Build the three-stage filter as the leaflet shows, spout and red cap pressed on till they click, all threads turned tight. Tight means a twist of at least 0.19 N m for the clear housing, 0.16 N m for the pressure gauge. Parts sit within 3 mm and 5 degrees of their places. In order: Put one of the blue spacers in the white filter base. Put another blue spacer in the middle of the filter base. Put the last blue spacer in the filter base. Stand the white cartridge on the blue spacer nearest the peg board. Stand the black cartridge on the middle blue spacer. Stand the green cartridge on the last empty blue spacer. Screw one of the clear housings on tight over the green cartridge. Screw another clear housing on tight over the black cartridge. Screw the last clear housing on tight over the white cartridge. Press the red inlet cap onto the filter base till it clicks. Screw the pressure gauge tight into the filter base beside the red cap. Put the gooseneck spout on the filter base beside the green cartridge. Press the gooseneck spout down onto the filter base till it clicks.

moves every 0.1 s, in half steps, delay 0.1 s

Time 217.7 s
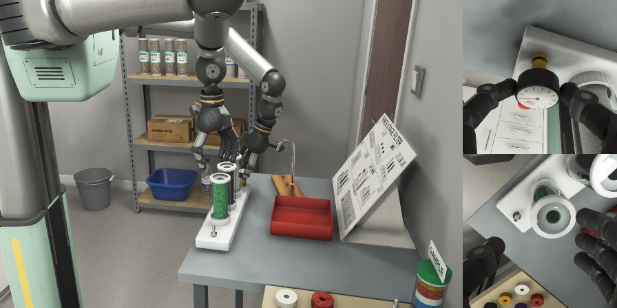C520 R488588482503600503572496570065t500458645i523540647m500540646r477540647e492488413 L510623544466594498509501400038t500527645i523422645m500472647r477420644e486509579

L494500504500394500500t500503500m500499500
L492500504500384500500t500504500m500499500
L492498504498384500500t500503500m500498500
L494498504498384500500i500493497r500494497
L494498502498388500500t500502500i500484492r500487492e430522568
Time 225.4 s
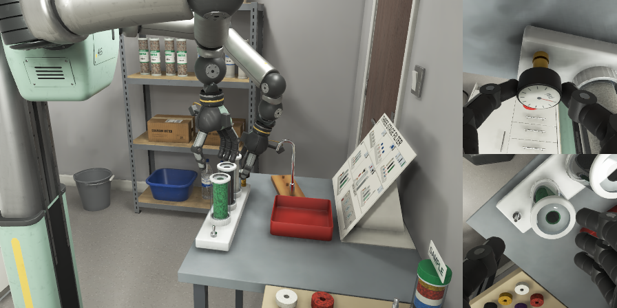C520 R488588482503600503572496570065t500458645i523540647m500540646r477540647e492488413 L510623545466594503493501400033t500526644i523422645m500475646r477416643e486509577

L500500496498492500500t500499500m500501500r500499500
L500500498498470500500t500501500m500499500
L498500500500442498500r500502501
L496500502500414500500t500501500m500501500
L492500504498396500500t500502500i500498499m500501500r500501500e453524588
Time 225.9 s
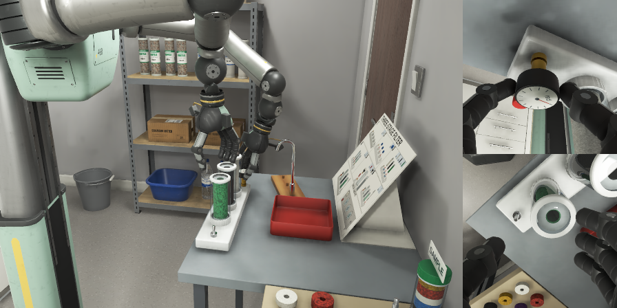C520 R489588482503600503572496570065t500458645i523540647m500540646r477540647e492488413 L510623544466594493523501403038t500527644i523422645m500471647r477416643e484511582

L494498506498386500500t500505500i500495498m500498499r500498499
L492498504500384500500t500504500r500498499
L492498502500384500500
L494498502500386500500t500502500i500490494m500499500r500490493
L496498500498404500500i500486490
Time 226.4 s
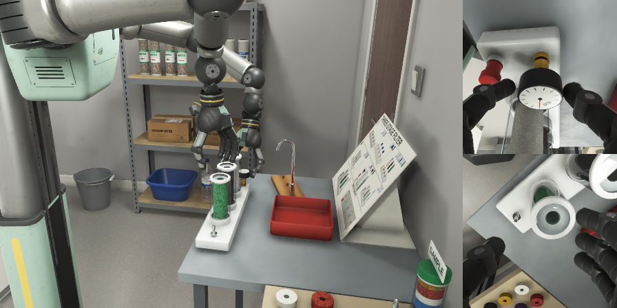C520 R488588482503600503572496570065t500458645i523540647m500540646r477540647e492488413 L509623545490594468596501473044t500531645i523416643m500470646r477415642e467518608

L496498498498426500500i500486490r500490493
L496498498500458500500i500490492r500490492
L498498498i500493494
Lr500495496
Li500497498
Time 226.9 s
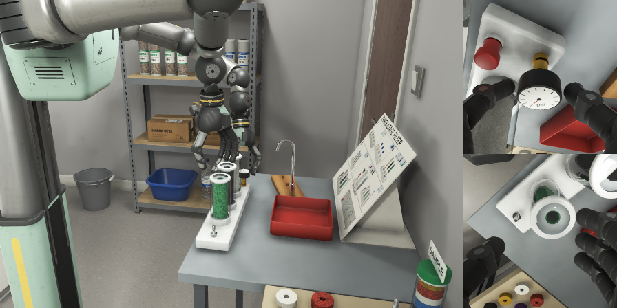C520 R488588482503600503572496570065t500458645i523540647m500540646r477540647e492488413 L509623545506594466598500518045t500532645i523400631m500469646r477401632e457522616

hold
hold
L496498496t500497500m500503500r500499499
L496498494t500496500m500504500
Lt500496500m500504500
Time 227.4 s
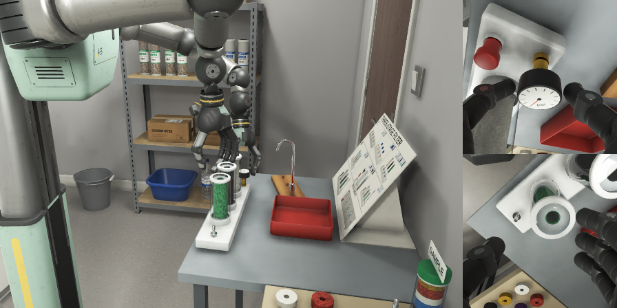C520 R488588482503600503572496570065t500458645i523540647m500540646r477540647e492488413 L509623545506594466598500517043t500531645i523397629m500471646r477398629e457522616

Lt500496500m500504500
Lt500501500m500504500
Lm500504500
Lt500493498i500501501m500510497r500502502
L498498498500506500500t500484496i500504503m500521493r500505505
L500498498500530500500t500477492i500507506m500530487r500506505e524488485
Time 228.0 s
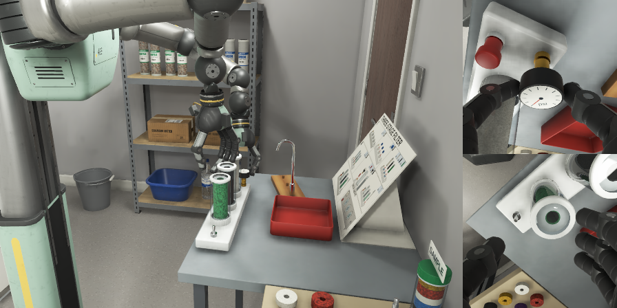C520 R488588482503600503572496570065t500458645i523540647m500540646r477540647e492488413 L509623545505594466599501517035t500529644i523398630m500476646r477398630e457522616

L502498498500558500500t500478493i500506505r500506505
L502498498500584500500t500478492i500506505m500530487r500506505
L502498496500604500500t500478493i500506505r500506505
L502498494502612498500i500506504r500507505
L502498494502614498500
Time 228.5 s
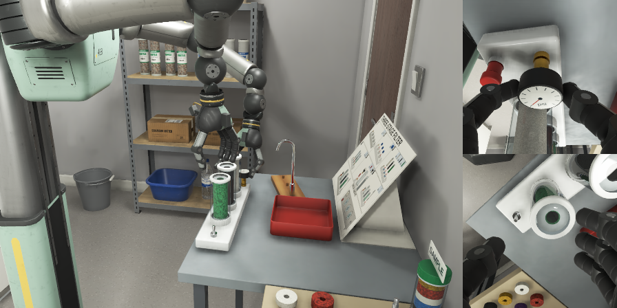C520 R488588482503600503572496570065t500458645i523540647m500540646r477540647e492488413 L509624545481594470586501449033t500527644i523408638m500476646r477407638e468518607

L502498492502616498500t500479493i500504502
L502498492500612498500i500505503r500502501
L500498492500596500500i500506503r500502501e547472404
L500498494502574500500i500506503r500502501
L500498494500544498500r500503502
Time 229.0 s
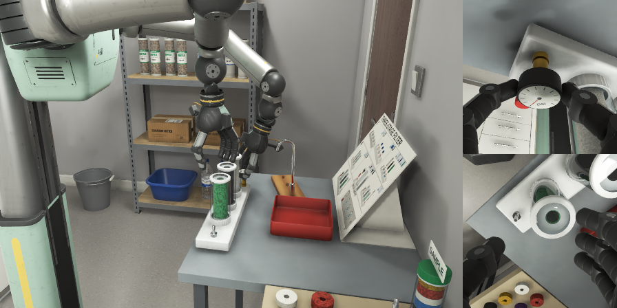C520 R488588482503600503572496570065t500458645i523540647m500540646r477540647e492488413 L510623545465594499505501400033t500526644i523416642m500475646r477413641e485510582

Li500504502r500504502
Li500504502
hold
Lt500485495m500525491
L498498496500498498500t500495499i500499500m500509498
L498498496500492498500t500501500i500498499m500500501r500499500
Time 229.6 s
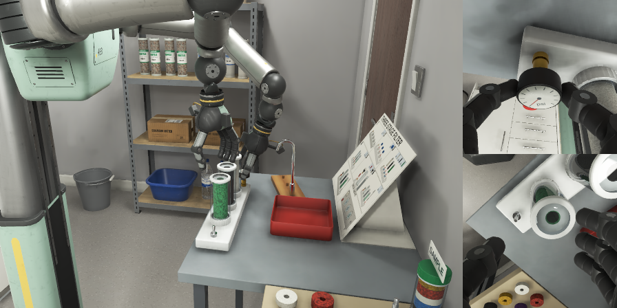C520 R488588482503600503572496570065t500458645i523540647m500540646r477540647e492488413 L510623545465594503492501400033t500526644i523421645m500475646r477417643e487509577

L498500498500470500500m500499500
L498500500500444500500t500501500
L496500502498416500500t500501500m500501499
L494500504498394500500t500503500m500500499
L492498506500386500500t500504500m500499499
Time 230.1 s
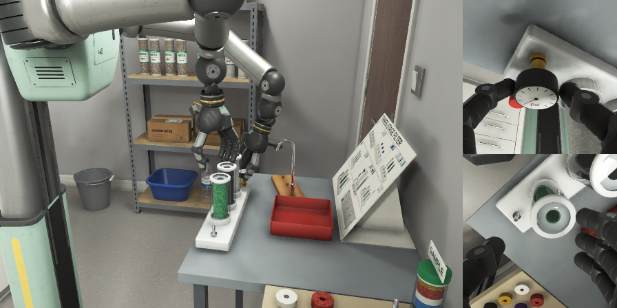C520 R488588482503600503572496570065t500458645i523540647m500540646r477540647e492488413 L510623544467594490531501405039t500527645i523419644m500471647r477416643e483512586

L492498504500388500500
L494498502498386500500i500496498r500497498
L494498502498388500500t500502500i500487493r500492495
L494498500500404500500i500486492r500491494
L496498498500426500500i500486490r500491494e461510531
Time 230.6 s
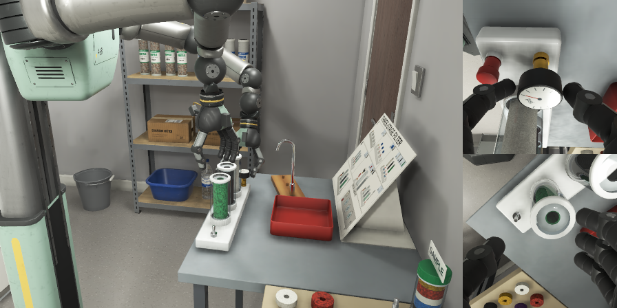C520 R488588482503600503572496570065t500458645i523540647m500540646r477540647e492488413 L509624545493594466598501482044t500531645i523414642m500470646r477413641e463520612

L498498498498460500500i500491492r500493495
L498498498498486500500i500493494r500493494
L500498498500498500500r500495495
hold
Lt500499500m500501500r500494495
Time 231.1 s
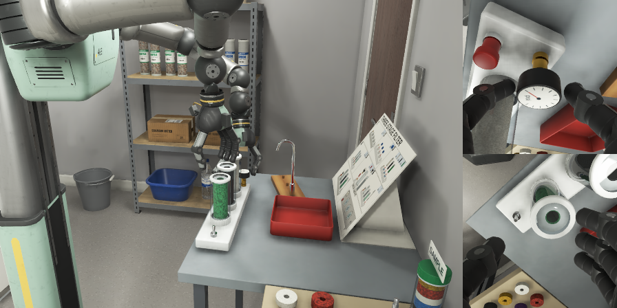C520 R488588482503600503572496570065t500458645i523540647m500540646r477540647e492488413 L510623545505594466598501518045t500532645i523401633m500470646r477403634e457522616

L496498496t500496500i500497497m500504500
L496498494500502500500
Lt500496500m500504500
Lt500496500m500504500
Lt500501500
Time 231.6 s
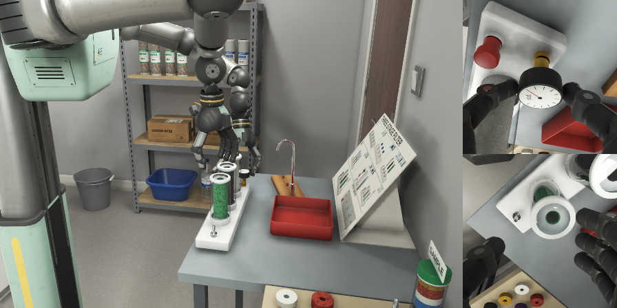C520 R488588482503600503572496570065t500458645i523540647m500540646r477540647e492488413 L509623545505594466599501516038t500528645i523400632m500473646r477398630e457522616

Lt500494499i500498498m500509498r500501501
Lt500487497i500501501m500519494r500504503
L498498498500504500500t500481494i500504504m500527490r500507506
L498498500500528500500i500506505m500527489r500506505
L500498500502558500500t500479493i500507505m500529488r500506505
L502500498502586500500i500506504m500529488r500507505
L502500498500604500500t500478492i500505503m500531487
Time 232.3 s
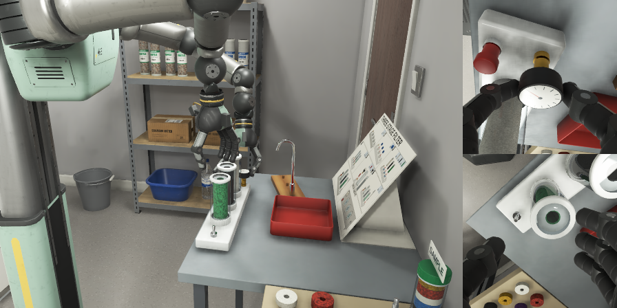C520 R488588482503600503572496570065t500458645i523540647m500540646r477540647e492488413 L509624545497594466600501495033t500527645i523406637m500476646r477405636e461521613

L502498496500614498500i500505503r500504503
L502498494502614498500i500506504r500504502e581466401
L502498494502614498500i500506503
L502498492500610498500
L502498492500598498500r500504502
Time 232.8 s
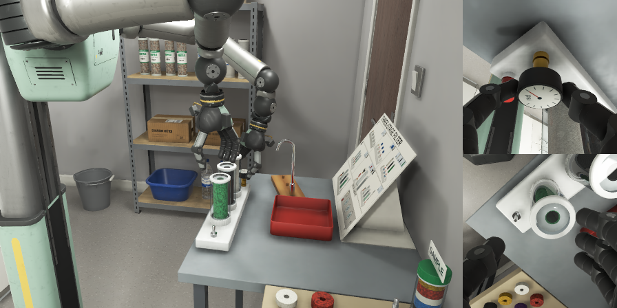C520 R488588482503600503572496570065t500458645i523540647m500540646r477540647e492488413 L509624545469594484547501412033t500526644i523415642m500476646r477413641e480513591

L500498494502574498500i500504502r500506503
L500498494500542498500
L500498496500514500500i500504502r500505502
hold
hold
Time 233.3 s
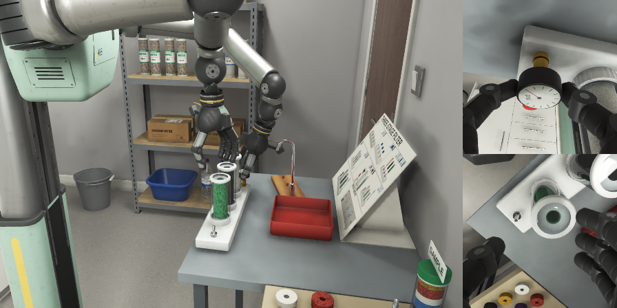C520 R488588482503600503572496570065t500458645i523540647m500540646r477540647e492488413 L510624545465594504492501400033t500526644i523421645m500475646r477420644e487509577

L500500496498498498500t500484495m500525491
L500500496498492498500t500495499m500509498
L500498498498470498500t500501500i500499500m500500501r500499500
L500500498500444500500m500499500
L498500500500416500500t500501500
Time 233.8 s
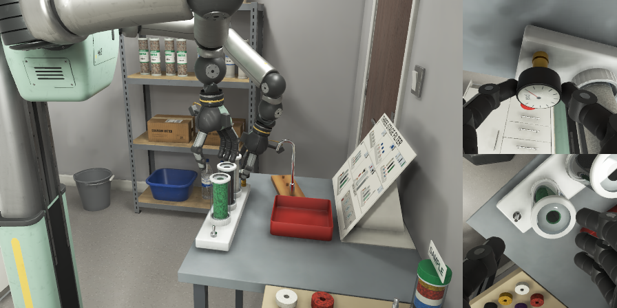C520 R488588482503600503572496570065t500458645i523540647m500540646r477540647e492488413 L510623544465594500502501400036t500527645i523422645m500474647r477421644e486510579

L494500502498396500500t500501500m500501499
L494498506498390498500t500503500i500501500m500500499
L492498506498388500500t500504500m500499499
L492498502498386500500m500498500
L494498500500390500500i500493496r500494496e428522570
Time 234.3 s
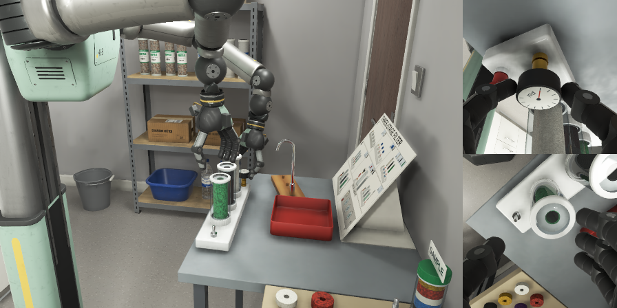C520 R488588482503600503572496570065t500458645i523540647m500540646r477540647e492488413 L510624545479594473581501442040t500529645i523422645m500471646r477420645e472517603

L496498500500406500500t500502500i500488493r500489494
L498498498498428500500i500486492r500486492
L498498498500458500500i500487491r500487492
L498498498500486500500i500489492r500489492
Li500491493r500492493
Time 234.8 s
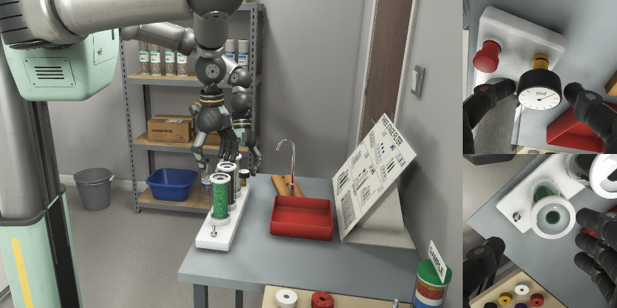C520 R488588482503600503572496570065t500458645i523540647m500540646r477540647e492488413 L509624545504594466599501513044t500532645i523408637m500470646r477406636e458522616

Lm500499500
Li500496497r500496497
Lr500498498
Lt500497500m500504500r500497497
L496498496t500495500m500505500r500498498
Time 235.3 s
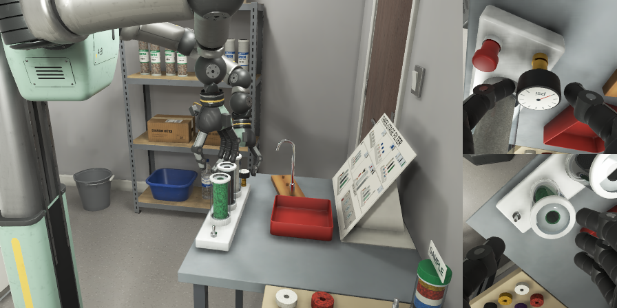C520 R488588482503600503572496570065t500458645i523540647m500540646r477540647e492488413 L509624545504594466599501514045t500532645i523397629m500469646r477399631e457522616

L496498494500502500500
Lt500495500m500505500
L498498498t500501500m500505500
Lt500497499m500505499
Lt500488497i500503502m500517495r500504504
Lt500480494i500506505m500527489r500506505
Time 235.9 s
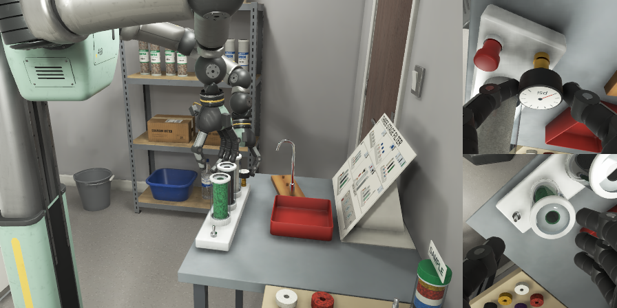C520 R488588482503600503572496570065t500458645i523540647m500540646r477540647e492488413 L509624545504594466599501513037t500529645i523397629m500475647r477398629e458522616

L500498498500514500500t500478493i500506505m500530487r500506505
L500498498500542500500t500478492i500506505m500531486r500506505
L500498498502572500500i500506505r500506505
L502498496502596500500i500507505r500507505
L502498496500606500500i500507505e580472421
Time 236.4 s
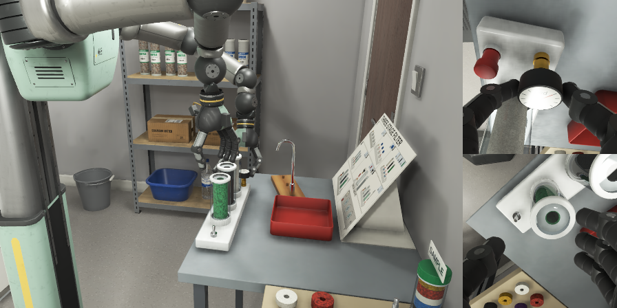C520 R488588482503600503572496570065t500458645i523540647m500540646r477540647e492488413 L509624545493594466599501483033t500527645i523405636m500476646r477405636e463520611

L502498494500612498500
L502498492502614498500i500504502r500504502
L500498492502614498500i500501501r500504503
L500498492500602498500i500501501r500505503
L500498492500586498500i500502501r500503502
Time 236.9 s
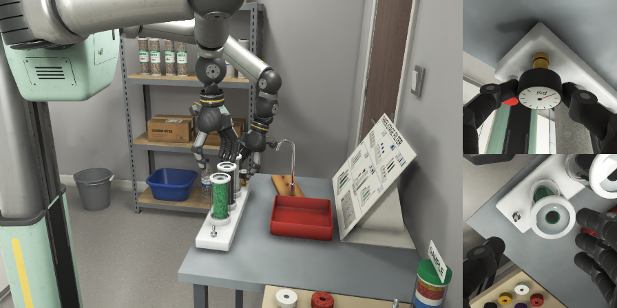C520 R488588482503600503572496570065t500458645i523540647m500540646r477540647e492488413 L510624545468594488536501407033t500526644i523413641m500476646r477413641e482513588

L498498494500558498500i500500499r500500499
L498498496500524500500i500498499r500500499
L498498496500506500500r500501500
Lr500505502
hold
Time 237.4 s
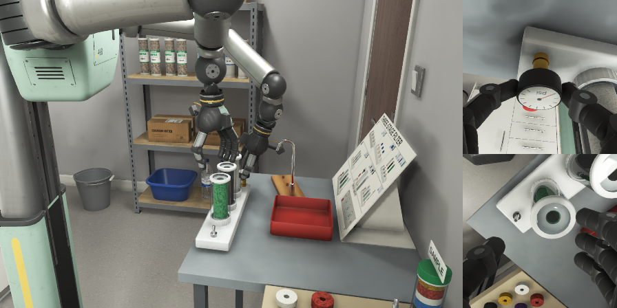C520 R488588482503600503572496570065t500458645i523540647m500540646r477540647e492488413 L510624545465594503493501400033t500526644i523414642m500476646r477416642e486510577

Lt500489497i500499500m500517495r500502501
Lt500501500i500501501m500501500r500497499
L498498498500484500500m500499500
L498498500500458500500t500501500
L496500502500430500500t500501500
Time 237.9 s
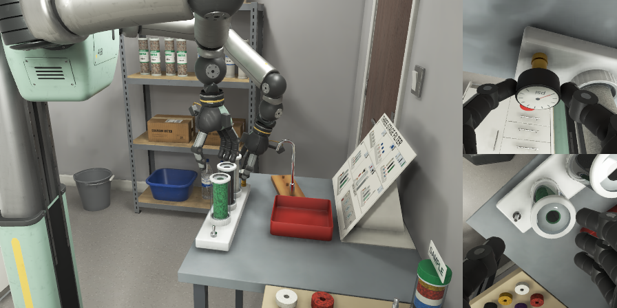C520 R488588482503600503572496570065t500458645i523540647m500540646r477540647e492488413 L510624544465594501502501400038t500527644i523414642m500472647r477417643e486510578

L494500504498406500500t500502500i500499500m500501500r500498499
L494498506498394498500t500504500m500499499
L494498506500390500500m500498499r500499499
L494498504500388500500e429528586
L494498500498388500500t500502500i500493495m500499500r500493495
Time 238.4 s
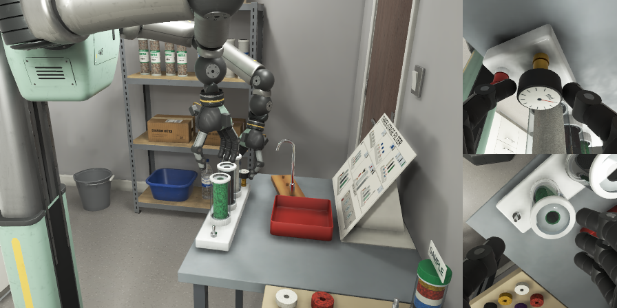C520 R488588482503600503572496570065t500458645i523540647m500540646r477540647e492488413 L510624545479594473580501441042t500530644i523414642m500470646r477415642e474517600

L494496500498396500500i500488491r500488492
L494498500500418500500i500490493r500488492
L496498498500444500500i500492494r500491494
L498498498500474500500i500489491r500493495
Lt500501501i500492493r500496496
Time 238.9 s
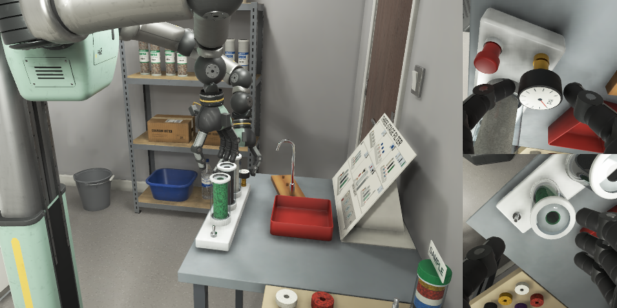C520 R488588482503600503572496570065t500458645i523540647m500540646r477540647e492488413 L509623545504594466599500512044t500531644i523406636m500470646r477401632e458522616

Li500493494
Lr500498498
L496498498t500497500m500502501
L496498496t500495500m500504501
L498500496500502500500t500494500
